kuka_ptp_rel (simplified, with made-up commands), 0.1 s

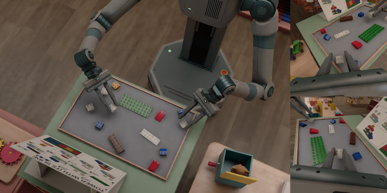R joints 31 35 -15 100 -103 77 -37, 671 -208 848, 37 70 -60, 89 -46 0, 30. L joints 21 23 -22 131 -148 89 10, 592 124 841, 62 -39 -68, -54 -84 0, 45. Torso joints 639. Base. Camera 1205 196 2365, -39 -17 -91, -43 90 1

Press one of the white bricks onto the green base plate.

R: PTP_REL {A1 0.25, A2 -0.60, A3 -0.62, A4 -0.05, A5 1.52, A6 1.63, A7 -2.28}
R: GRIP(20.1)
L: PTP_REL {A1 0.04, A2 -0.01, A3 0.01, A4 0.02, A5 0.02, A6 0.06, A7 0.02}
